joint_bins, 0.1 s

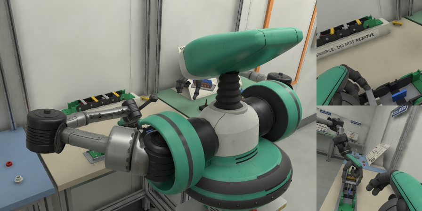R joints 85 66 -76 76 153 -84 -63, 487 -258 1027, -26 54 -80, 28 83 47, 69, tips 15 5 125, 23 89 125, 6 89 126, -10 40 66, -22 39 59. L joints 105 48 -107 126 47 -54 102, 468 20 926, 0 -38 -92, -100 2 -1, 32, tips 15 -15 124, 15 -79 125, 7 -45 63, -10 -42 56, -22 -42 51. Torso joints 234. Base. Camera -386 555 1562, 72 -53 -45, -58 -81 4

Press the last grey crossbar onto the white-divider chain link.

128 128 128 128 128 128 128 184 128 128 128 128 128 128 128 128 128 128 128 128 128 128 128 124 133 129 128 126 136 129 47 128 128 128 128 128 128 128 128 128 128 128 128 128 128 128 128 128 128 128
